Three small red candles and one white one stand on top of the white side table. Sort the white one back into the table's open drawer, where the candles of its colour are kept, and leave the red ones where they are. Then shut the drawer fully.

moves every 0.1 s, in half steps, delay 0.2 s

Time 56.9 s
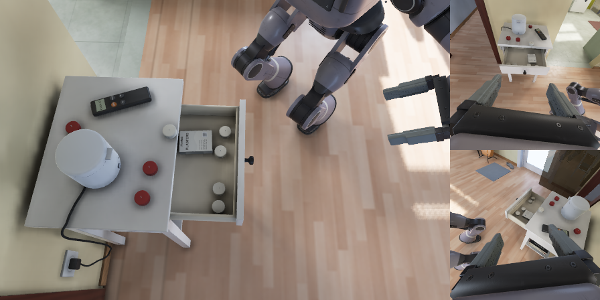C568 R446634424532562429425471441094e445650513 L570639324419558506513508599094e653656357

hold
L493512502
L485532505
L471556508
L455578510
L443590512
L437592513500500500495
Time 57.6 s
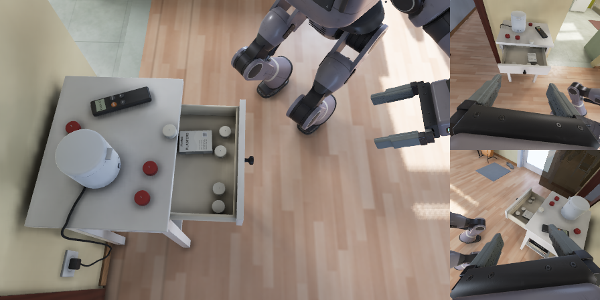C568 R446634425532562429425471441094e445650513 L564649326419558506513508599094e653661359

L430584512
L421576512500498500497
L420558511e494450471
L428540507e488436462
L439528504e477462466
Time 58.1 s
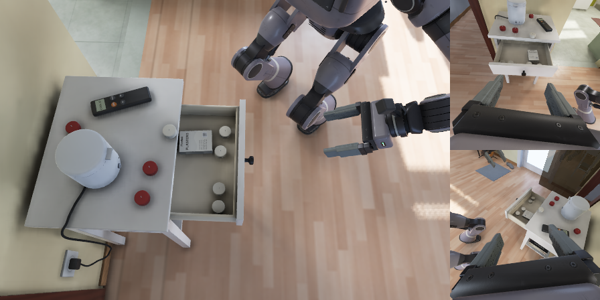C568 R446634424532562429425471441094e445650513 L545670329419558507513507599086e651659357

L441524503500498500496e453518471
L431520504501500499500e428566475
L418516506501500499496e411576476
L408514508503500497500e400564476
L399512510503500497497
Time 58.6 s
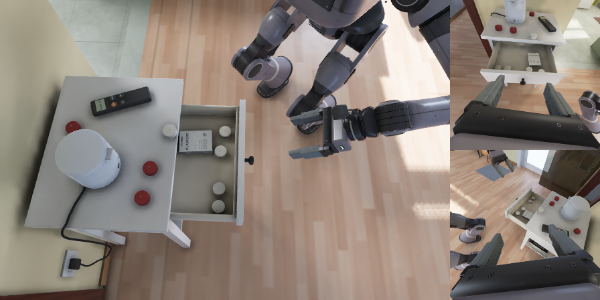C568 R447634424532562429425471441094e445650513 L527677331420559507514507599078e637665349

L393512513503502497500
L390512516503502497496
L390512516504500496500
L390510516504500496496
L392512517503500497500
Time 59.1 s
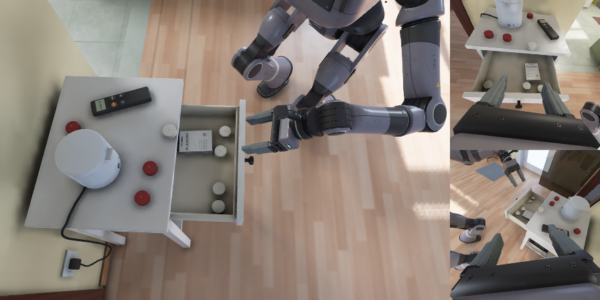C568 R446634424532562429425471441094e445650513 L501680335422561510516504599071e613673345

L393514519503500497500
L393516522503500497500
L396520522503500497500
L414522519504500498500
L437522513
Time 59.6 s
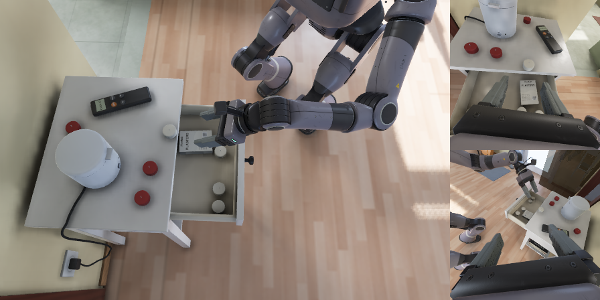C568 R446634424532562429425471441094e445650513 L472683340424564512517501599067e584673347

L465516506
L486508501500500500500
hold
hold
hold
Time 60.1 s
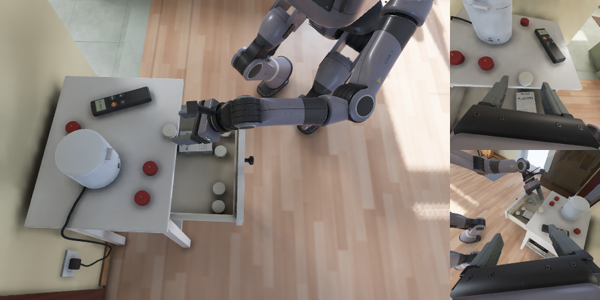C568 R446634425532562429425471441094e445650513 L460686343425564513518500598067e570670351

hold
L501500499
L501500499
L501500499
hold
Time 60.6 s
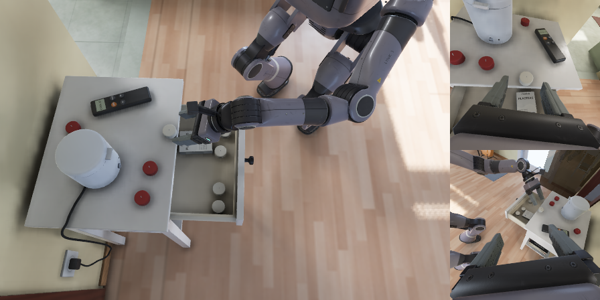C568 R446634425532562429425471441094e445650513 L461686342425564513517500598067e570670351

hold
L486512503500500497500
L472524510
L460534515498500496500
L460536515500500494460
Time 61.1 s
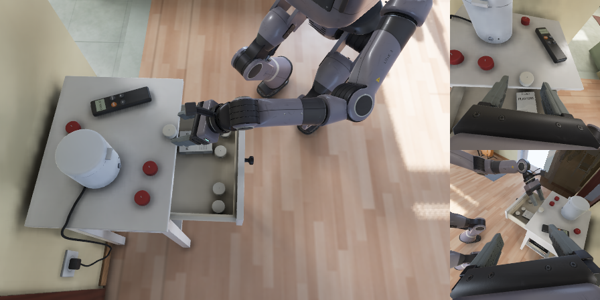C568 R446634424532562429425471441094e445650513 L458689343425565513518500598067e567670353

L466530510500500494460
L478520507500500497460
L489510503
L496504502500500500462
L500504500
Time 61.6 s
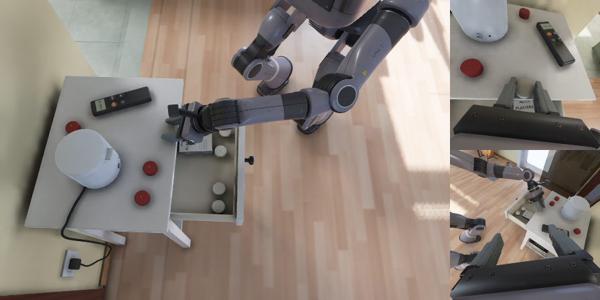C568 R447634425532562429425471441094e445650513 L451695345428568513518500598036e560668357

hold
hold
hold
hold
L510490493500498500500
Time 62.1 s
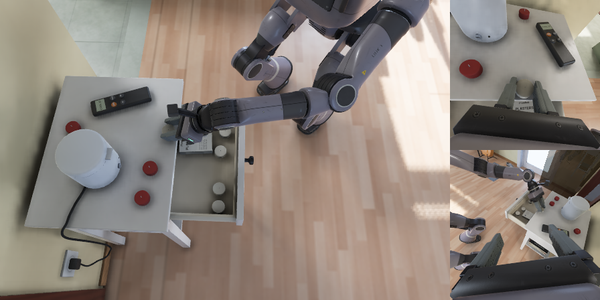C568 R447634425532562429425471441094e445650513 L450695345427568513518500598035e559668357

L523478481
L545474460500496500500
L563484446500496500500e553514472
L561502448500496500500
L543518456
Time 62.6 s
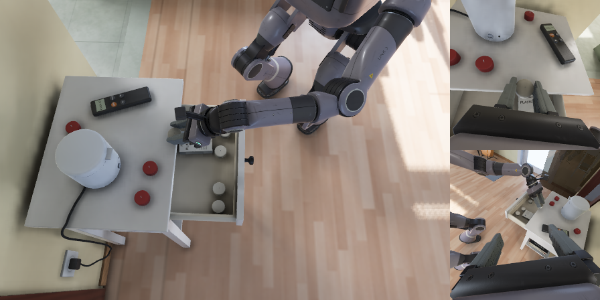C568 R446634425532562429425471441094e445650513 L459691338427568511515500599035e567669352

L527546459500496500500
L514572458500494500500
L497594465500492500500
L480600474500494500500
L477586487500496500500
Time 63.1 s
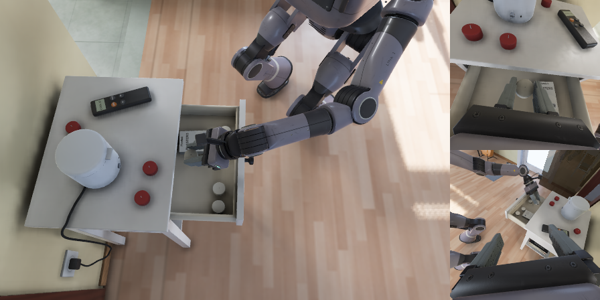C568 R447634424532562429425471441094e445650513 L465705327427568508511500599035e571673353

L484560494500496500500
L493532499
hold
hold
hold
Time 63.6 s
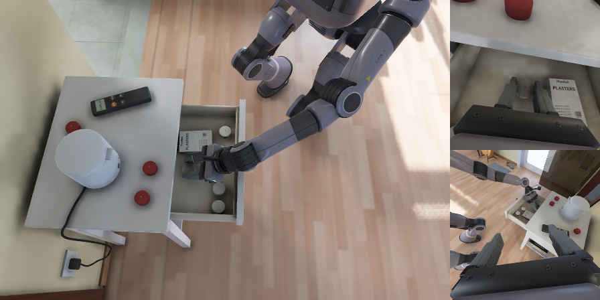C568 R446634424532562429425471441094e445650513 L462719325427568507509499600035e565674357

hold
hold
hold
hold
L499510501
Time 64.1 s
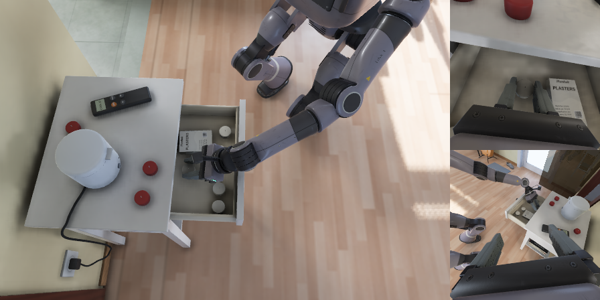C568 R446634425532562429425471441094e445650513 L462719325427568507509499600035e565674357

L500522503
L500528506
L500524503500500500525
hold
hold
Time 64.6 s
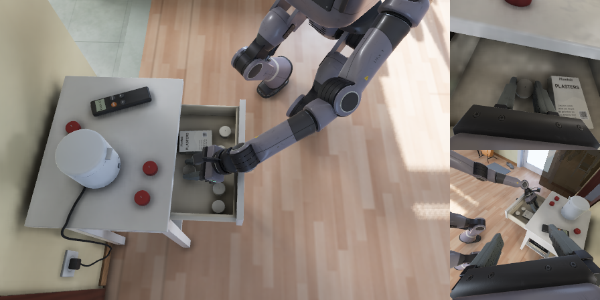C568 R447634425532562429425471441094e445650513 L462723326426567507509499600035e564675359

hold
hold
hold
hold
hold
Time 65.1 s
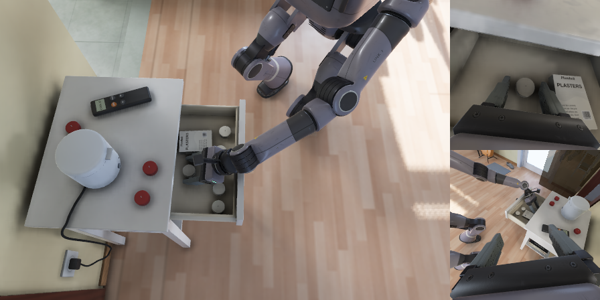C568 R446634425532562429425471441094e445650513 L462724326427568507509499600060e563675359

L513480498
L527456495
L549436488499496499500
L566426487499492499478e588514464
L581424485500488500500
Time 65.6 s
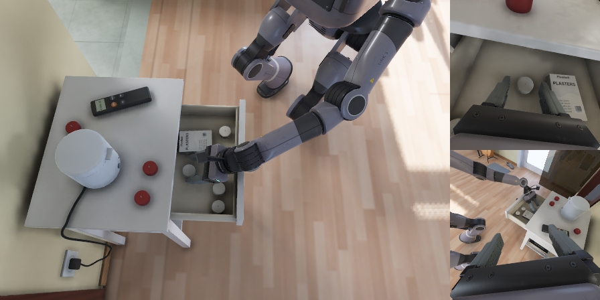C568 R446634424532562429425471441094e445650513 L467716325427568505507500600060e572676354

L590432485501486499460
L600446483500484497463
L604464484500484497478
L603486486501484499500
L594508489501484499500
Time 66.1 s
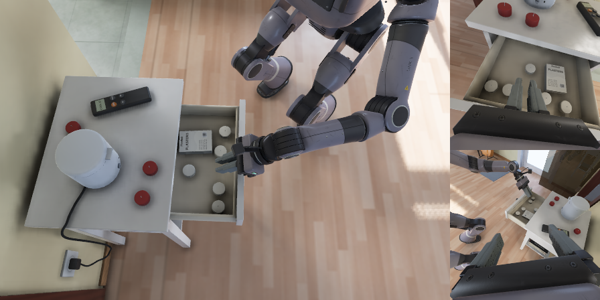C568 R446634425532562429425471441094e445650513 L492701321428569495494501600000e599677347

L580540492501486499500
L564566496500488497500
L540574498500488497500
L516566501501490499500
L490546502
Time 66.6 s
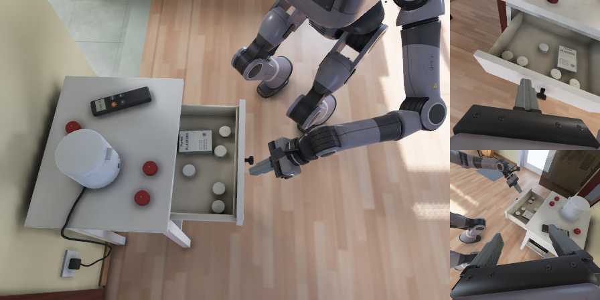C568 R447634424532562429425471441094e445650513 L511712320430570486481500598000e618679350

L470522503500498500500
L453506503
L442502504500498500500
L424502503500498503500
L407502504500498503500
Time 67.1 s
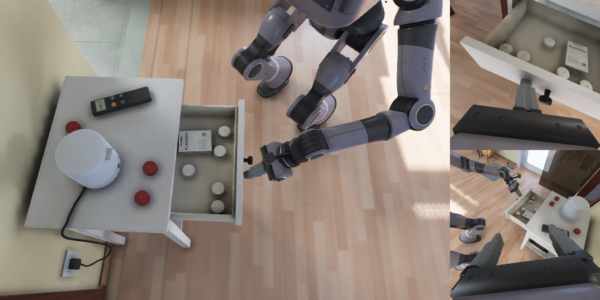C568 R447634425532562429425471441094e445650513 L503718320430570485478500598000e610683352

L397504506500498503500
L396504507500496503500
L398504507499496504500
L398502507499498504500
L403502508500498503500
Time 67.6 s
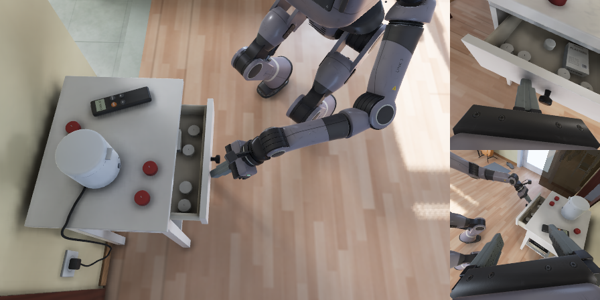C568 R447634425532562429425471441094e445650513 L479718321429568482476500597000e589684354

L413504507500498503500
L432504506
L452502505500500503500
L468502503
L476502502
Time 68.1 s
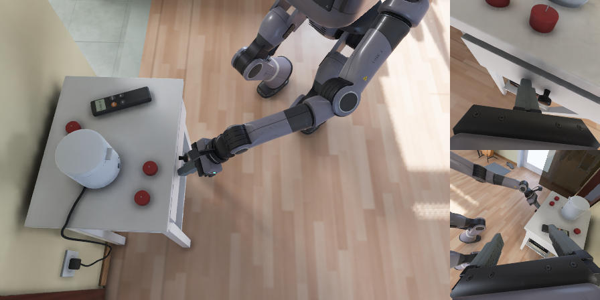C568 R447634425532562429425471441094e445650513 L456718322428566481474500597000e563676361

L485502502
hold
hold
L507500501
L527496500500500503524
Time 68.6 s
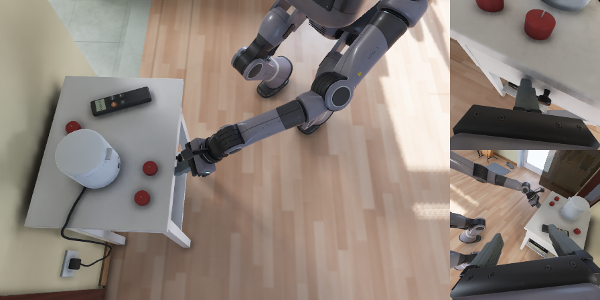C568 R447634425532562429425471441094e445650513 L454718322428566481474500597000e559674362

L558486499
L576474499500502500540e588540472
L581464504499502499540
L574458505500502500540
L557462506500502500540
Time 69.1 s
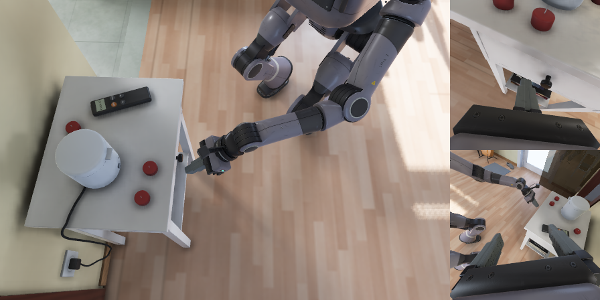C568 R446634425532562429425471441094e445650513 L466714323427566481475500597000e572681358

L538472503500502500540
L519486503500500500540
L507494501500500500540
L501500501500500500540
L501500499500500500540
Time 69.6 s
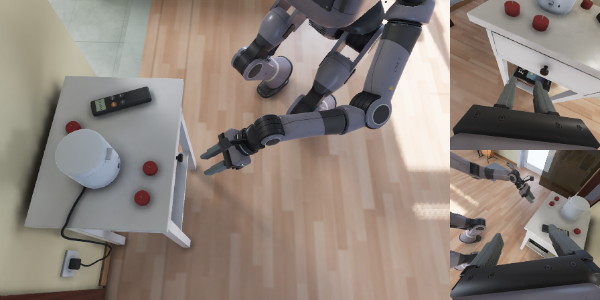C568 R447634424532562429425471441094e445650513 L477707325427566482476500597046e586683354

L500500500500500500519
hold
hold
hold
hold
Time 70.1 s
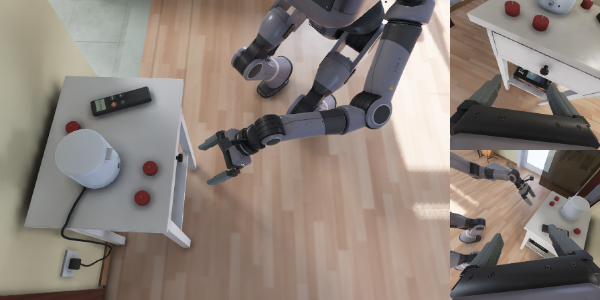C568 R446634424532562429425471441094e445650513 L477707324427566481476500597094e586683353

hold
hold
hold
hold
hold
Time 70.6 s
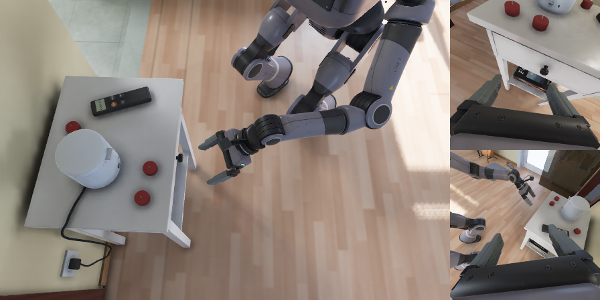C568 R446634425532562429425471441094e445650513 L477707324427566481476500597094e586683354

hold
hold
hold
hold
hold
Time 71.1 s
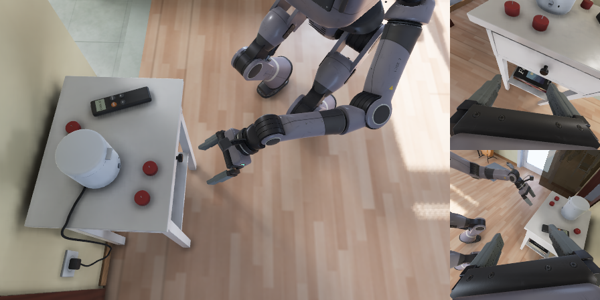C568 R446634425532562429425471441094e445650513 L477707324427566482476500597094e586683354

hold
hold
hold
hold
hold
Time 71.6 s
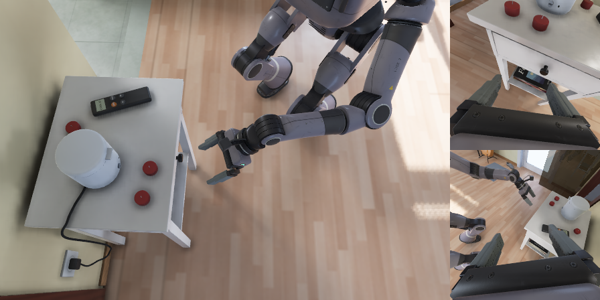C568 R446634425532562429425471441094e445650513 L477707324427566482476500597094e586683354

done
